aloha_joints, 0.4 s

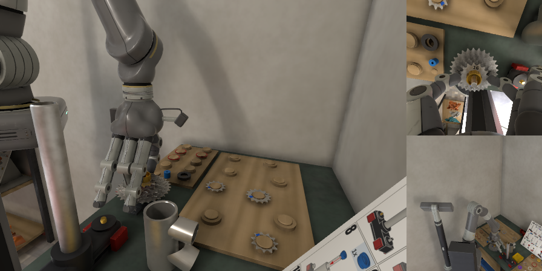R joints 29 13 -11 139 -2 32 74, 339 -219 73, 1 0 -100, -60 -80 0, 57, tips 0 -41 166, 30 119 162, 0 39 169, -30 116 165. Torso joints 723. Camera 259 -678 320, 43 85 -31, 90 -44 4
[0.507, 0.228, -0.186, 2.420, -0.038, 0.565, 1.288, 0.37, 0.000, -0.041, 0.166, 0.030, 0.119, 0.162, 0.000, 0.039, 0.169, -0.030, 0.116, 0.165, 0.723]

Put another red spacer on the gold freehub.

[0.482, 0.173, -0.203, 2.413, -0.083, 0.638, 1.308, 0.37, 0.000, -0.040, 0.166, 0.030, 0.125, 0.157, 0.000, 0.037, 0.164, -0.030, 0.125, 0.157, 0.723]
